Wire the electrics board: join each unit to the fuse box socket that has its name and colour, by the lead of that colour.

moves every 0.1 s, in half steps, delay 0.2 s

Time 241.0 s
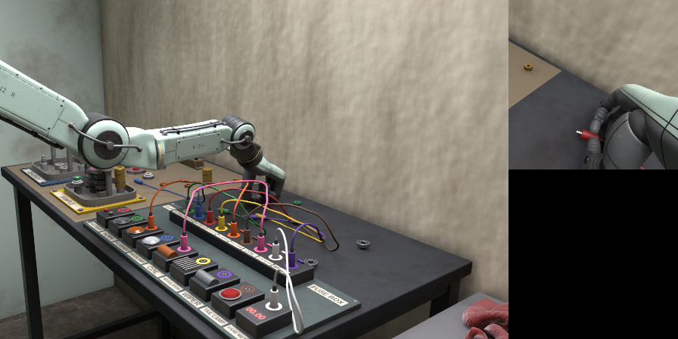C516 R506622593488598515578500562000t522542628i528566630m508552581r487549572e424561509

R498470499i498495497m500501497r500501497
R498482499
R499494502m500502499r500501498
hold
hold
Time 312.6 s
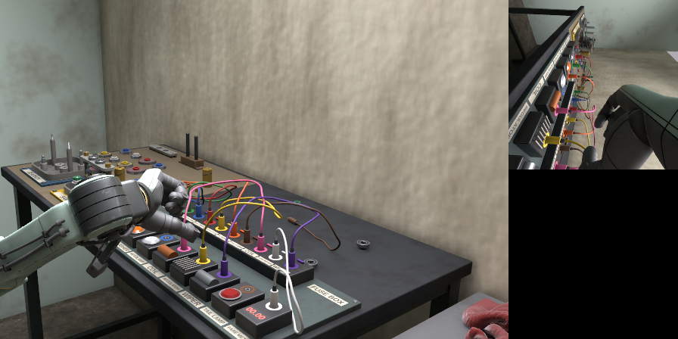C516 R471588475569553549458474587021t522529629i523584631m508553589r487548579e378601450

R516454517504524527500
R517456520504524527500
R519458521504524527500
R520458523504524527500
R520460523504524527500
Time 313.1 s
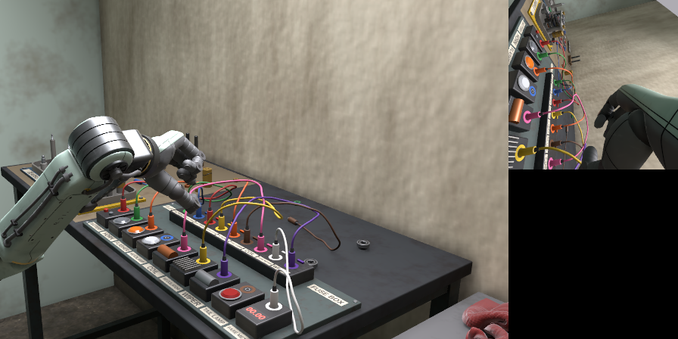C516 R475576479562570536488464592021t522529629i523584631m508553589r487548580e384600450

R521464524504522527500
R522468527504522527500
R525470530504524527500
R527472531503524526500
R529476532503524526500
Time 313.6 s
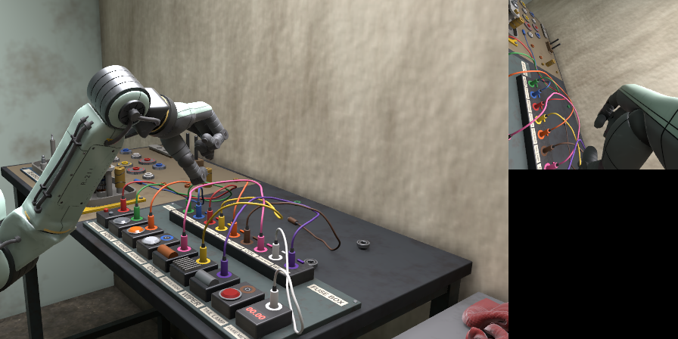C516 R481566485548584526519461590021t522529629i523584631m508553589r487548580e397596451

R529480535504524527500
R530484538504524527500
R530488538504524527500
R531492536503524526500
R533496537503524526500
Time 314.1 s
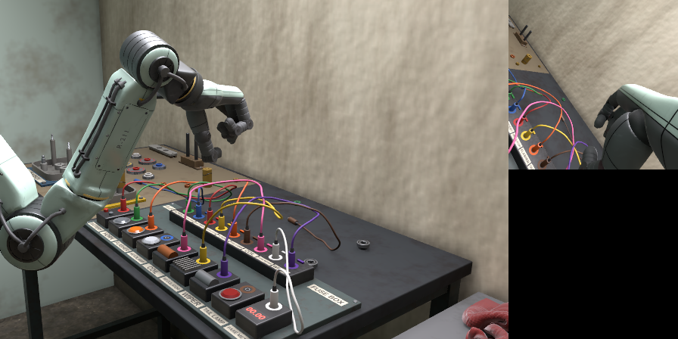C516 R488561495529594519549468581021t522529629i523584631m508553589r487548580e412589456

R532498539504524527500
R532500539504524527500
R532500539503524526500
R532500539503524526500
R532500539503524526500
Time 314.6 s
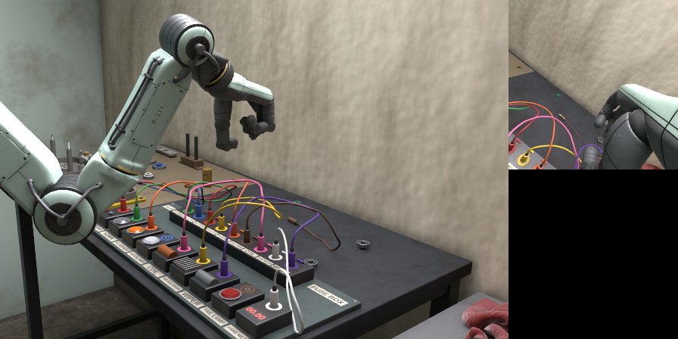C516 R497561505507598518573482566021t522529629i523584631m508553589r487548580e423581465

R534500539504522524500
R542500550502516519500
R551502564502510510500
R559514574501506503500
R561530575
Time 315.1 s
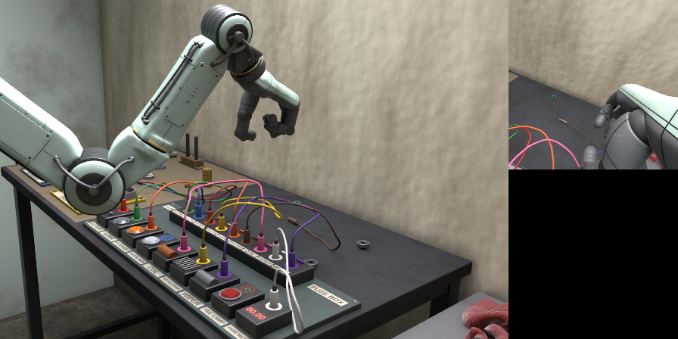C516 R506561518488597521586500550021t522529629i523584631m508553589r487548580e432571473

R555550568
R549568558
R539586547
R530596538
R526600533
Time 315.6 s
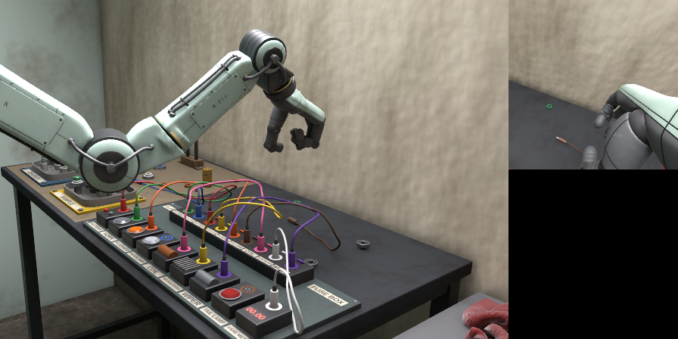C516 R521574536487597521587501549021t522529629i523584631m508553589r487548580e435564483

R525600530
R524602528
R522602527
R517592520
R510574512
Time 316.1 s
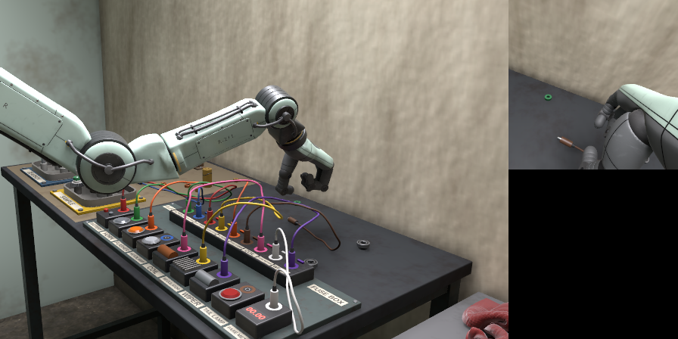C516 R529601545487597521587501549021t522529629i523584631m508553589r487548580e433566485

R504544504
R502514501
hold
hold
R492512516496496498500t500504500i500496500
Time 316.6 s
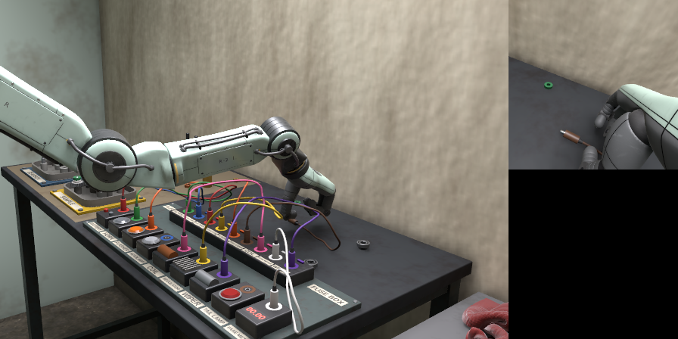C516 R531615548488597521587500549021t522529629i523584631m508553589r487548580e433565486

R484524532493494496500t500505500i500495500
R485532530494494495500i500495500
R488534519496496496500i500497500
R494522508t500501500
hold
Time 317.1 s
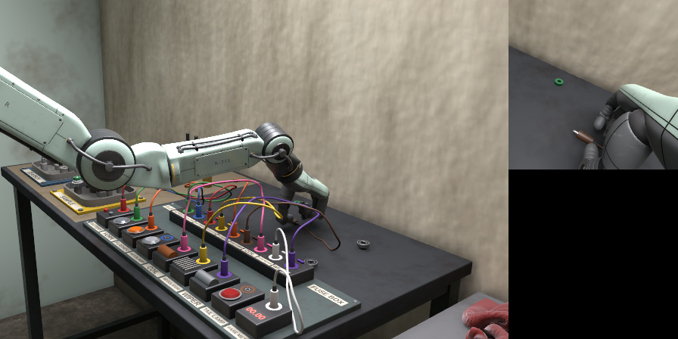C516 R528620553490598517585500552014t522533629i523579631m508553589r487548580e432566489

Rt501501499i501496499r500500499
Rt501505497i501493497m500500496r500500497
Rt501508497i502490496r500500496
R500502500t501512496i502488495m500500496r500500496
R500506500t499497502i499502502m499500504r500500503
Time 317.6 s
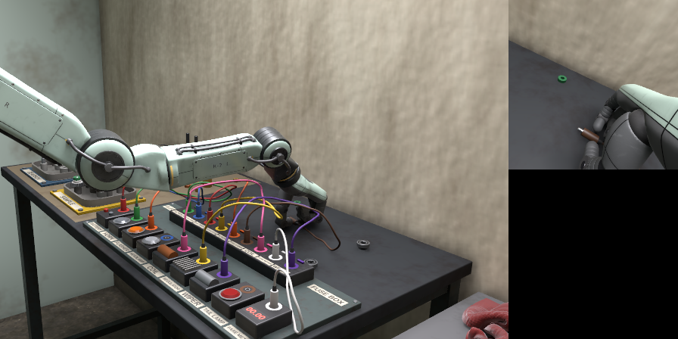C516 R528622554490598516585500552007t523537627i524573629m508553587r487548578e431566490

Rt499496502i499502503
Rt500502500i501497500m500500501r500501501
Rt501511496i502489495m500500496r500500496
Rt501514494i502487493r500500496
Rt501514494i502488494m500500496r500500497
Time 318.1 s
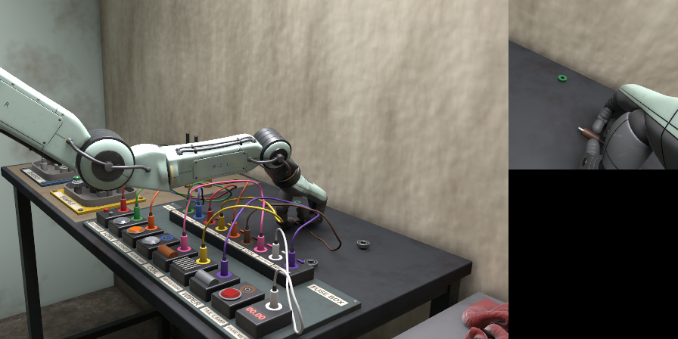C516 R528622554490598516585500552001t523540627i525569629m508553588r487549578e431566490

Rt501513495m500500496r500500497
Ri502488494r500500497
Rm500500496r500501497
R500502500i503487494m500500496r500501497
R500500500
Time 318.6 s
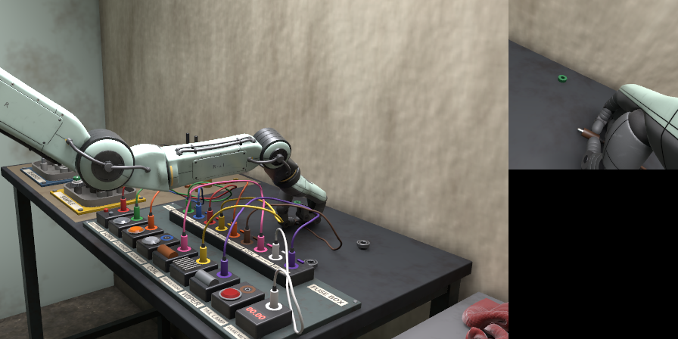C516 R528622554490598517585499552000t522543627i525567629m508553581r487549572e431566490

R500498500t502513494m500501497r500501497
R500496500
R500492500t505516493i495488494r500501498
R500484500
R500474500
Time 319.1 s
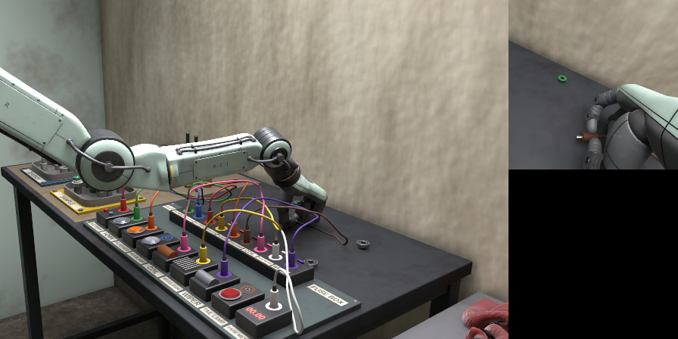C516 R528622554490598516585500552000t520543627i533564629m508554576r487550568e431566490

R500470500
R500480500
hold
hold
R499472497497494492500
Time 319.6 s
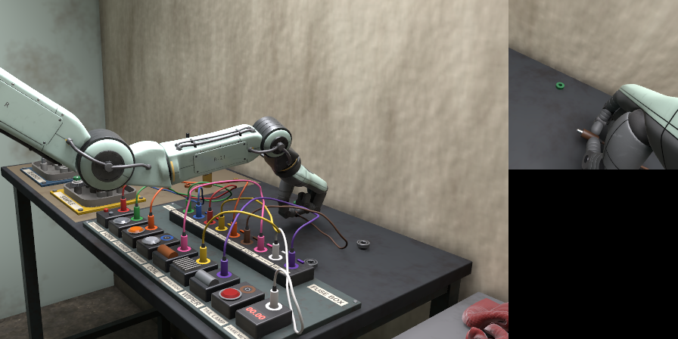C516 R528616553490598517585500552000t522543628i525567631m508554576r487551568e431566490

R497442492495488484500
R494424481496484478500
R490416470496482473500
R488410461492482471500
R487410455492480471500
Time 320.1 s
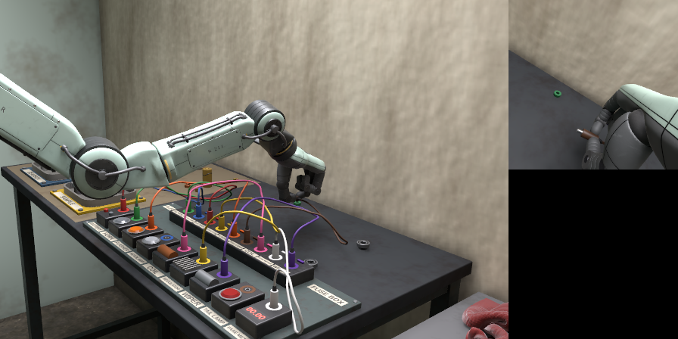C516 R527603550503599513579490560000t522543628i525567631m508554576r487551568e429569489

R487412451492480471500
R484418447492480471500
R481430439492480471500
R479442431494480472500t504516492i503485491r500501500
R477456421494480472500
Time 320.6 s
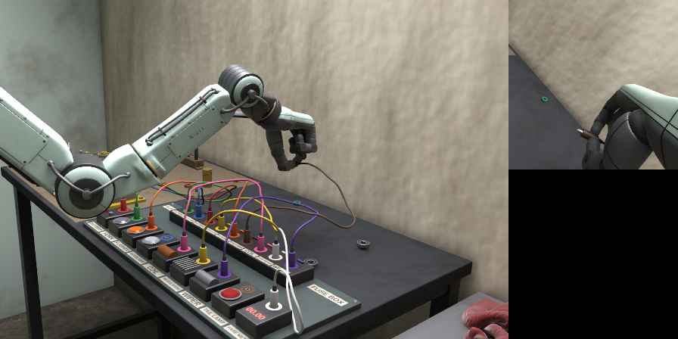C516 R524579537530595509561474575000t522543628i525567631m508554576r487551568e424576482

R474468413492478471500
R475482411492480471500
R473492412492480471500
R472496410492480471500
R473496408492480471500
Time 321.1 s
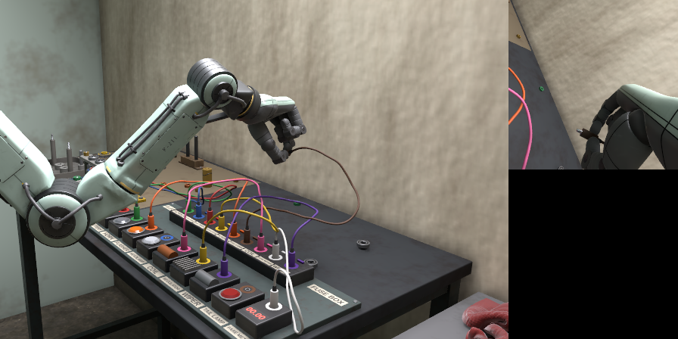C516 R518569515554584511537465586000t523543628i526567631m508554576r487552567e417584470

R473498408494480472500
R472500410494480472500
R472502410492480471500
R470508409492480471500
R470518409492480471500
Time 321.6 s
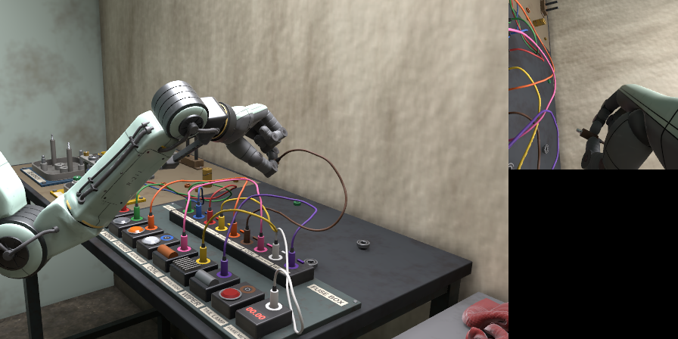C516 R511568490572567518509465593000t523543628i526567631m508554576r487552568e406592456

R473528412492480471500
R473542419492480471500
R475552425494480472500
R476566432494480472500
R480576438493480470500
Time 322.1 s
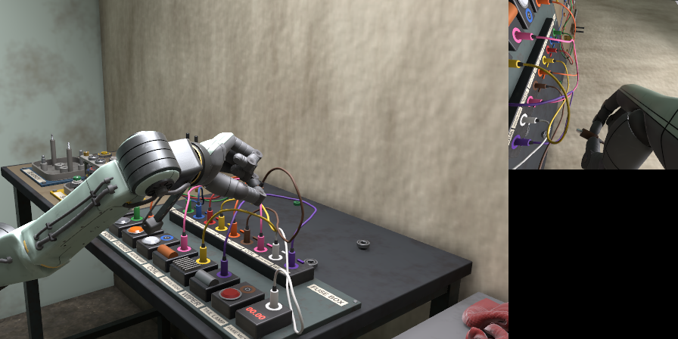C516 R503574468584546529482473595000t523543628i526567631m508554576r487552568e395596446

R486584453493482470500
R492586467493482474500
R499578484494486481500
R504562496496492489500t504515492i502484490
R503536499498498495500
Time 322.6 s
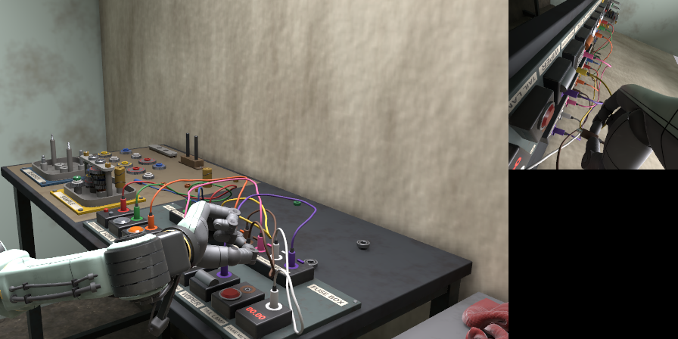C516 R499594455587524543459487590000t523543628i526567631m508554576r487552568e389598442

R500512500498500499500
hold
hold
hold
hold
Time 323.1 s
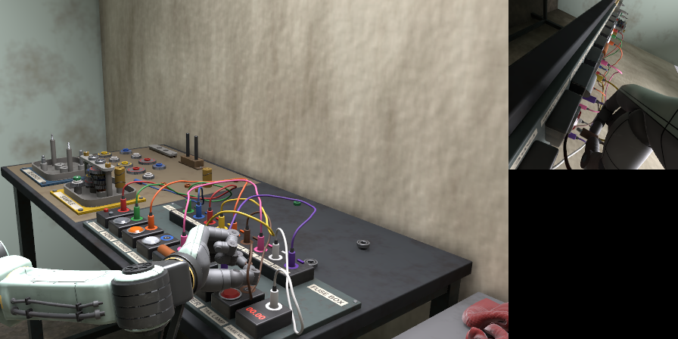C516 R500600455587521545456490589000t524543628i525566631m508554576r487552568e389597442

hold
R496504500492500498500
R494508499484500496500
R497512501t501516492
R502512501
R507508499
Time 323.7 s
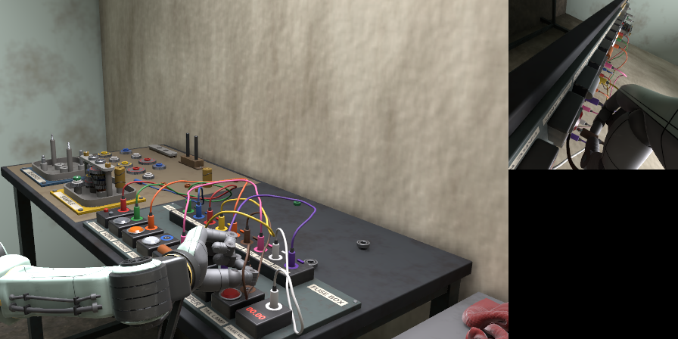C516 R499602455587523543456497590000t524543628i525566631m508554576r487552568e389598442

R511502496
R511502496
R511500496
R511498496
R510498498
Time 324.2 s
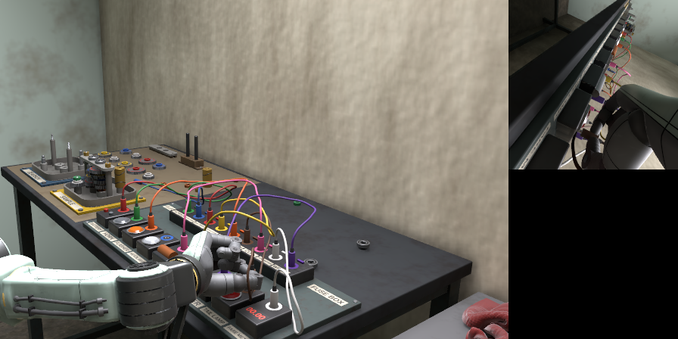C516 R501604455587523543456496590000t522543628i525567631m508554576r487552568e390597442

R500500500
R490498502
R485496504
R485496504
R492498503
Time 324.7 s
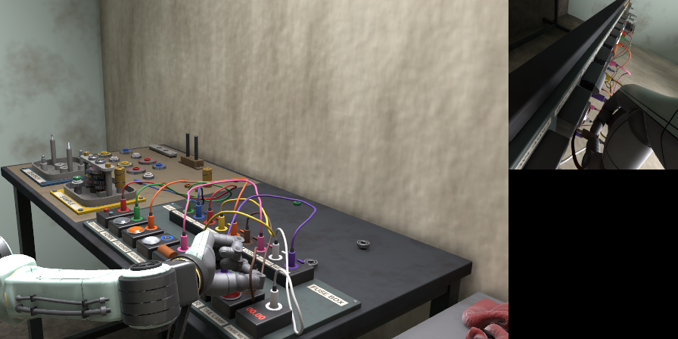C516 R501603455587523543456496590000t522543628i525567631m508554576r487552568e391597441

hold
hold
hold
hold
hold
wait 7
